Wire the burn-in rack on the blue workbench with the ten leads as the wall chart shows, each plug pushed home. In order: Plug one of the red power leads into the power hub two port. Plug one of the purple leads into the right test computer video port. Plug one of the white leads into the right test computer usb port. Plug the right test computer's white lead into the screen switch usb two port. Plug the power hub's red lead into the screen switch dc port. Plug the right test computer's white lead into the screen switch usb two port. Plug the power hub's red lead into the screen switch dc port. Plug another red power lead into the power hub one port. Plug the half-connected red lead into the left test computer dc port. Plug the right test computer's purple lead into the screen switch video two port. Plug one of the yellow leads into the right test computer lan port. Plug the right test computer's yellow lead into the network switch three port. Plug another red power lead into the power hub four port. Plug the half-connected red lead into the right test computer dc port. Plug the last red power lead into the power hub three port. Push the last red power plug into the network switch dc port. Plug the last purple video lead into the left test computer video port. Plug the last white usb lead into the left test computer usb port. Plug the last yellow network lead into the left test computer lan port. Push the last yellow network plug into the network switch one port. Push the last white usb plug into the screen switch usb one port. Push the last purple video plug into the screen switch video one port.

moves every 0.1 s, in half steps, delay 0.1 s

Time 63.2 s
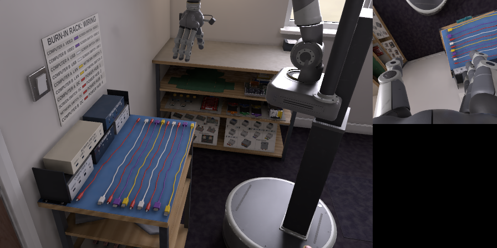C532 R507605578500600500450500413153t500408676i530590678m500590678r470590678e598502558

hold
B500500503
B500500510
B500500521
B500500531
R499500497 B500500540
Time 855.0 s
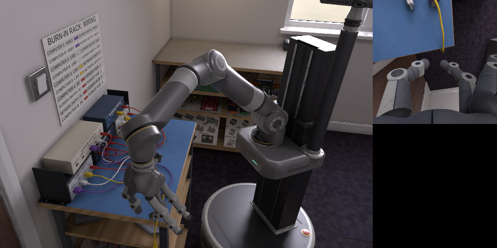C532 R474675405500600500591500459025t500474676i530623658m500523678r470625657e521593491

hold
hold
hold
Rt500498501m500503501
Rt500483506m500518505
Rt500459507m500541506
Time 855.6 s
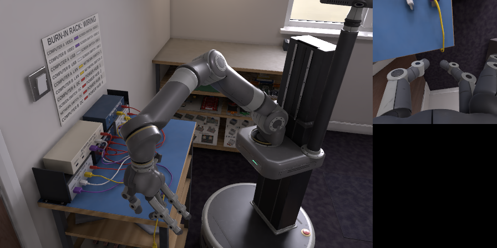C532 R474675405500600500591500459028t500473676i530623658m500524679r470625657e521593491

Rt500443501m500556500
Rt500449495m500549494
Rt500468493
Rt500484495m500513496
Rt500493497
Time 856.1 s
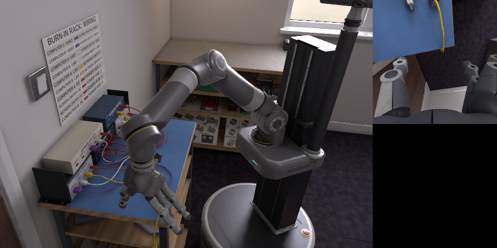C532 R474675405500600500591500459153t500412678i530623658m500588679r470625657e521593491

hold
Rt500505499m500492500
R502500501498498499500t500510499m500488500
R503502503t500511500m500489500
R503502503501498498500t500509499m500489499
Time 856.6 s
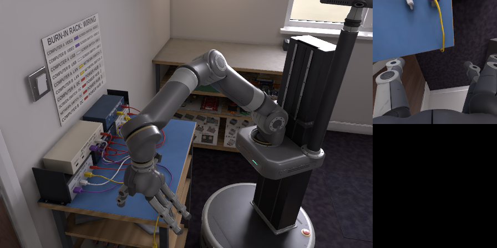C532 R475675405500600500591500460141t500417676i530623658m500580678r470625657e521592492

R504502501501496498500t500508500m500489500
R506502502498496499500t500507500m500489500
R507502504498496499500t500506500m500488500
R508502503499496497500t500506500m500488500
R506504502501496498500t500507499m500488500
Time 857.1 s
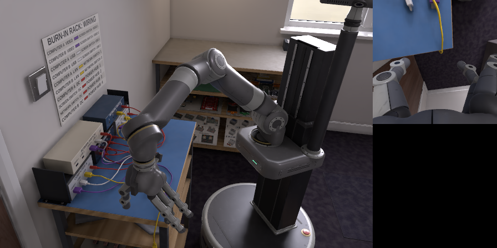C532 R476675406501600499593498463113t500427677i530623658m500563678r470625657e521592493

R505504504501496498500t500508499m500488500
R507504504499494497500t500509499m500488499
R507504504499494497500t500509500m500488494
R509502505499494497500t500510500m500488488
R509504503499494497500t500510500m500487484
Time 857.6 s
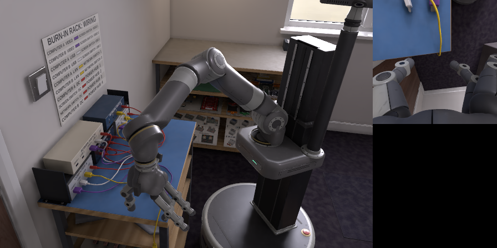C532 R478676407503600499594496467082t500439676i530623658m500544674r470625657e521592494

R507504504499494497500t500510500m500489488
R507504504499494496500t500509498m500490494
R509504505t500512490m500491498
R507504504501496498500t500512486m500488499
R507502504499494497500t500512485m500495500
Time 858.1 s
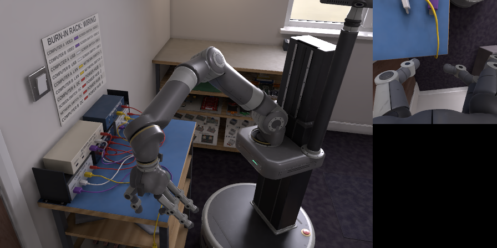C532 R480678408506600498596494472048t500455671i530623658m500526660r470625657e520592496

R508504503499494497500t500511490m500495500
R508504503t500508495m500497500
R506502502501496498500t500506499
R505502504499496497500t500505500
R505502504499496497500t500506501
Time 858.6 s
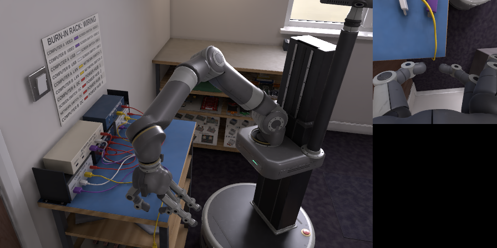C532 R482678409508600498597492477027t500469657i530623658m500519660r470625657e520591497

R506502502t500506500
R504502501501498498500t500506500
R501502503t500505500
R501502503500498500500t500502499i500501499m500496499r500499500
R504500501t500502500m500500501r500500499
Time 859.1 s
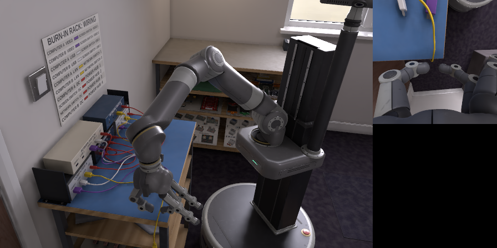C532 R483679409510600498597490479019t500477658i530623658m500519660r470624657e520592498

R504500501500498500500t500502499i500501499m500497499r500499500
Rt500501500i500503497m500502500r500502499
Ri500503497
hold
hold
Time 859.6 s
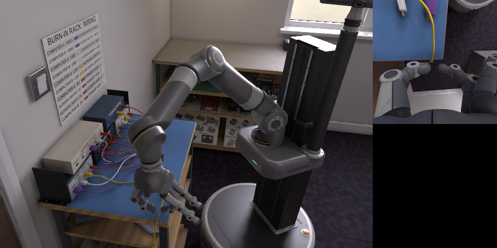C532 R484679409510600498598490480017t500478658i530622659m500519660r470625656e520591498

hold
hold
R499514504498506499500
R497526508498510499500
R497530509501510498500
R499526504
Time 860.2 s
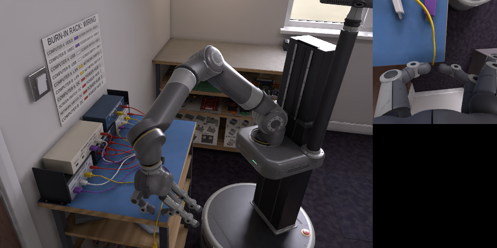C532 R483684411510599497596490475018t500478658i530622659m500519660r470625657e519592499

R499524502500502500500
R502518501
R502510501
hold
hold
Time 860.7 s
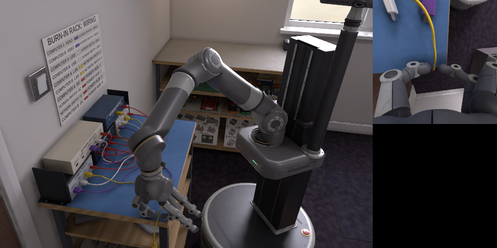C532 R483688411510599497596489474018t500478658i530622659m500519660r470625657e518594499

hold
Rt500505500i500503497m500495500
hold
Rt500505500
Rt500504500i500503497m500495500
Rt500503500m500495500
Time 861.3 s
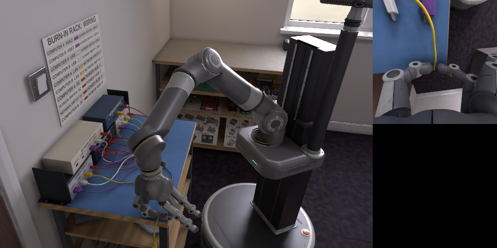C532 R483688411510599497596490474007t500484658i530621660m500514660r470625657e518593499

Rt500503500m500495500
Rt500504500m500495500
Rt500504500m500495500
Rt500505500m500495500
Rt500505499m500494499
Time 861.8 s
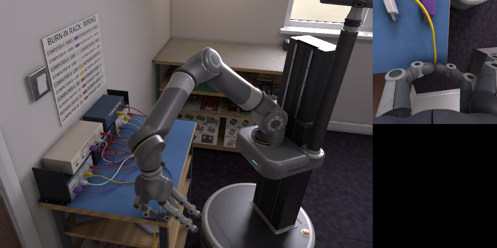C532 R483688411510599497596490474000t500487659i530621660m500508661r470625657e518593499

Rt500502498m500497498
Rt500504497i500502498m500494496r500498502
Rt500506496i500498501m500491495r500494505
Rt500507496i500494505m500490494r500492507
R499492502i500493505r500492506
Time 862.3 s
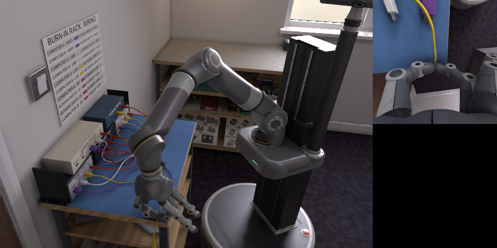C532 R483688411510599497596490474000t500487659i530616665m500508661r470620661e518593499

R499474502i500495504r500492506
R499456504i500496503r500492506
R501446504i500494504r500492505e512484508
R499440504500502500500i500497502r500492505e512484508
R494434504500506500500r500493504
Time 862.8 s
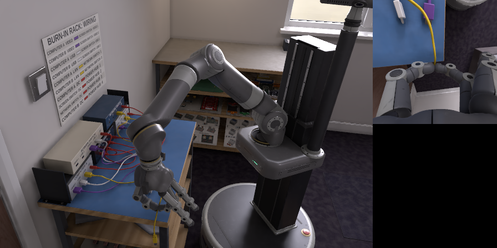C532 R483676412510599497596490473000t500487659i530608671m500508661r470607670e521590500

R492428504500510500500i500498501r500492504
R490424505500510500500
R490424505501510498500r500494503
R488424504503512499500i500497502r500494503
R485428508502512501500i500497502
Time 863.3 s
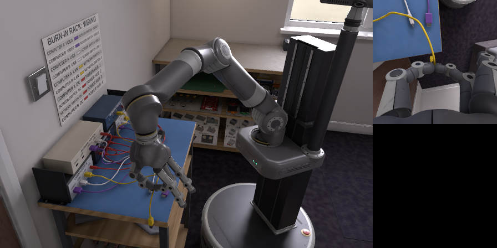C532 R480655413510599496593489464000t500488659i530605672m500508661r470598675e526584500

R478436516500516500500
R470448526500522500500i500499500
R461466534500526500500i500501499
R458482539500528500500i500500499
R455490542502528501500i500497501
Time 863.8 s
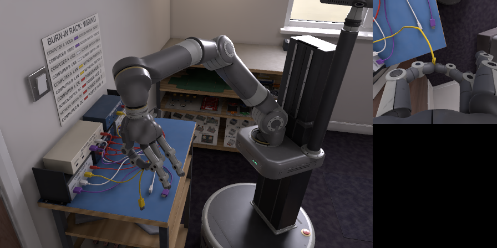C532 R471643421508599494583489445000t500488659i530603673m500508661r470595676e528582501

R459492541502528501500i500496502e491504516
R466494533500524500500i500494503
R473496525500516500500
R487500513
Ri500497501
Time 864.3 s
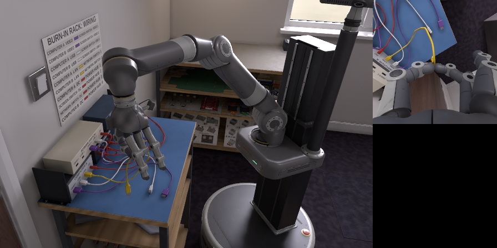C532 R463642428507599493572490431000t500488659i530596676m500508661r470595676e526583504

R500500500
Ri500499500
hold
R500500500500502500500
hold
